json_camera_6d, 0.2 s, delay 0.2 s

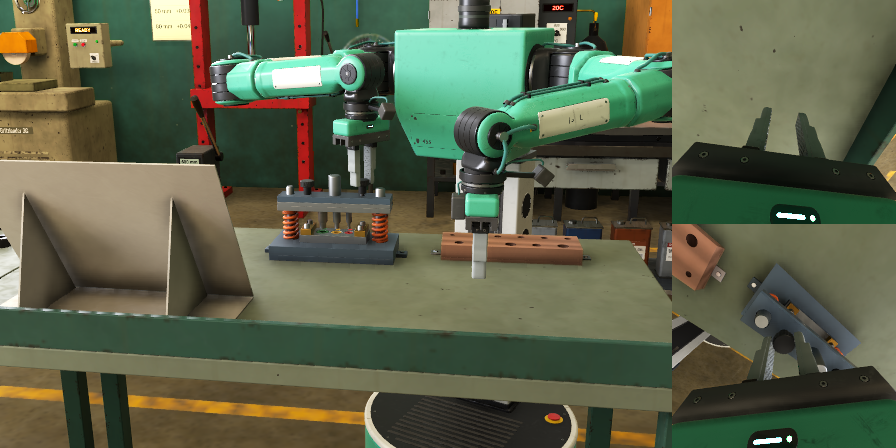R 52 -90 1498, 2 96 27, -76 19 -62, 26. L 221 66 1166, 1 96 27, -18 26 -95, 32. Base. Camera 474, -2 -96 -27
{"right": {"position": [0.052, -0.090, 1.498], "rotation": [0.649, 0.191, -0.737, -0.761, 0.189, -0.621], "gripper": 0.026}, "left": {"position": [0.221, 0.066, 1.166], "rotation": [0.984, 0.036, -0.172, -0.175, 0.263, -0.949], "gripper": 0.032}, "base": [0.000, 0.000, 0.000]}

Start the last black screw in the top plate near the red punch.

{"right": {"position": [0.052, -0.087, 1.498], "rotation": [-0.133, 0.268, -0.954, -0.991, -0.014, 0.134], "gripper": 0.000}, "left": {"position": [0.221, 0.066, 1.165], "rotation": [0.984, 0.037, -0.172, -0.175, 0.264, -0.949], "gripper": 0.032}, "base": [0.000, 0.000, 0.000]}
